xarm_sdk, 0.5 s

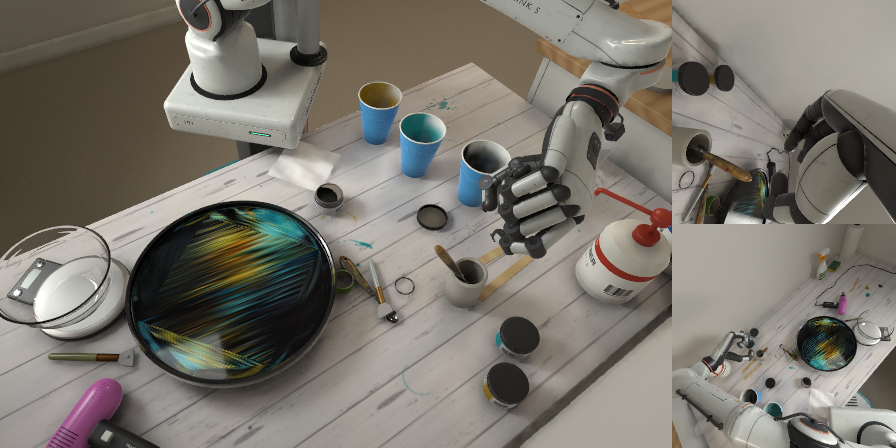R 450 544 216, 20 -72 -67, 97 24 4, 20, tips 24 37 154, 24 95 156, 9 62 105, -14 57 93, -31 56 84. Camera 892 400 745, -59 -10 -80, -20 98 2
arm.set_servo_cartesian([450.2, 544.5, 215.8, 176.4, 48.1, 101.0])
arm.set_gripper_position(123)
arm.move_thumb(24.1, 37.5, 154.4)
arm.move_index(24.1, 95.3, 156.4)
arm.move_middle(9.0, 61.5, 105.2)
arm.move_ring(-14.0, 57.4, 93.4)
arm.move_little(-30.6, 55.8, 84.1)

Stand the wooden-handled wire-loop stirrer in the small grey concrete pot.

arm.set_servo_cartesian([450.1, 547.8, 227.1, 176.4, 48.3, 101.0])
arm.set_gripper_position(126)
arm.move_thumb(23.9, 37.5, 154.4)
arm.move_index(23.3, 95.0, 156.2)
arm.move_middle(9.0, 61.6, 105.4)
arm.move_ring(-14.1, 57.5, 93.2)
arm.move_little(-30.2, 55.9, 84.3)
